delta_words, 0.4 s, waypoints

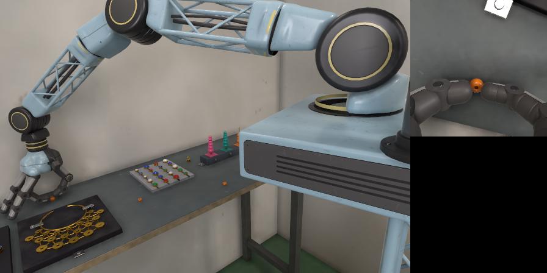R -547 447 807, -1 100 -1, -60 -1 -80, 9, tips 0 -19 158, 30 123 158, 0 13 160, -30 123 158. Base. Camera 457, -2 31 95, 100 7 0

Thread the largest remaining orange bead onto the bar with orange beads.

R right 36 up 54 away 18 close 9t500505498i500487510m500494497r500488509 B500500500
